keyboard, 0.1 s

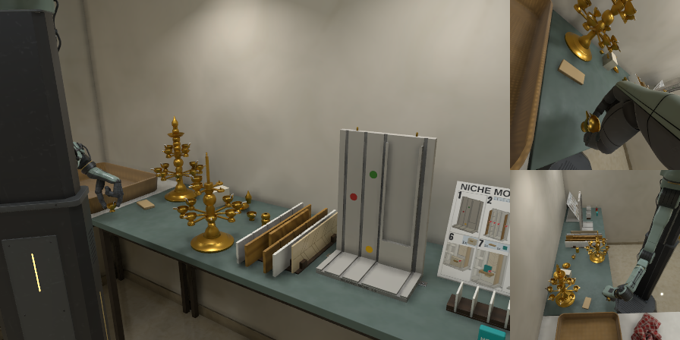R -626 613 1598, 7 97 -25, 96 0 26, 19, tips 20 29 148, 20 82 150, 8 52 80, -13 49 71. Base. Camera 1484, -1 29 96, 100 3 0

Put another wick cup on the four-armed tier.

> d23 r15 s3 e1 x15 ring 0 1 -2
